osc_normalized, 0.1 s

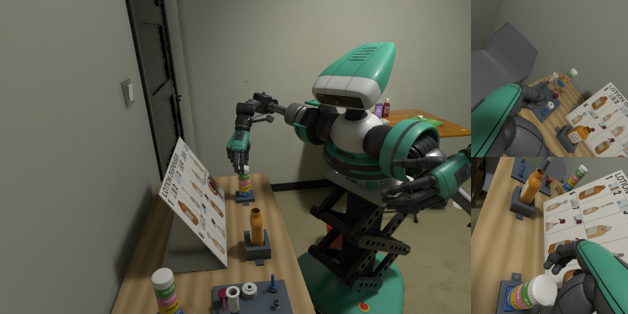R 462 -197 142, -1 -1 -100, 78 63 -1, 52, tips 14 13 124, 24 80 125, 6 80 125, -10 40 66, -22 39 59. L 397 339 306, 35 -87 -35, -88 -43 21, 96, tips 15 12 123, 21 -106 124, 4 -106 125, -13 -107 122, -28 -104 102. Base. Camera 950 651 623, -43 -80 -41, -86 50 -6

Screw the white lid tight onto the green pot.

[-0.002, -0.003, 0.000, 0.002, 0.002, 0.317, -0.08, 0.000, 0.000, 0.000, 0.000, 0.000, 0.000, 0.000, 0.000, 0.000, 0.000, 0.000, 0.000, 0.000, 0.000, 0.000, 0.000, 0.000, 0.000, 0.000, 0.000, 0.000, -1.00, 0.000, 0.000, 0.000, 0.000, 0.000, 0.000, 0.000, 0.000, 0.000, 0.000, 0.000, 0.000, 0.000, 0.000, 0.000, 0.000, 0.000, 0.000]
